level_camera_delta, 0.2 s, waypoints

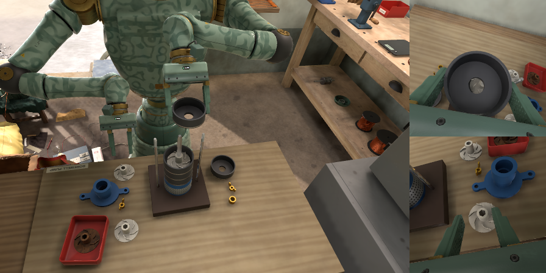R -203 686 527, 16 71 -69, -97 0 -22, 42. L 4 461 499, 17 70 -70, -97 0 -23, 87. Base. Camera 782, 7 74 67, 100 -10 0

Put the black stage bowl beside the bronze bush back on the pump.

R500500500 L473505524501500500490 B500500500
